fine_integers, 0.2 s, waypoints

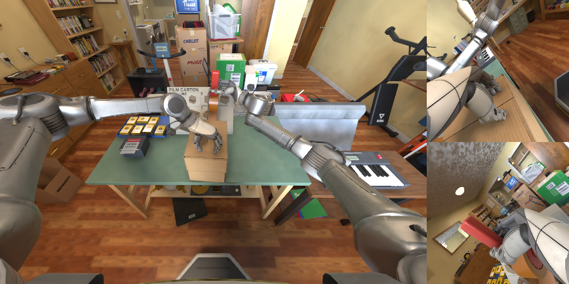R 819 1 1146, 4 100 -3, 99 -4 13, 15, tips 15 28 134, 31 59 134, 7 61 135, -12 61 131. L 534 25 1009, 0 0 -100, 4 100 0, 43, tips 14 -22 134, 25 -81 135, 6 -82 135, -12 -84 131. Base. Head 0 46. Camera 137 0 1467, 70 0 -72, 0 -100 0
81896,59,114645,-12011,-13148,-13195,1545,1487,2816,13417,3055,5893,13407,742,6069,13453,-1188,6146,13084,53369,2469,100891,-553,-31408,48,4298,1399,-2247,13372,2455,-8089,13519,632,-8241,13506,-1179,-8374,13101,0,0,0,-13,7980

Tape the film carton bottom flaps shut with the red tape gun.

81336,897,114734,-12561,-12200,-12300,30,1731,7263,11480,2181,4273,12633,630,5015,12877,-1166,5411,12780,53287,2559,100109,-574,-31385,21,4693,1350,-1932,13420,2454,-8264,13564,630,-8281,13466,-1176,-8376,13098,-1,9,1,-12,7980
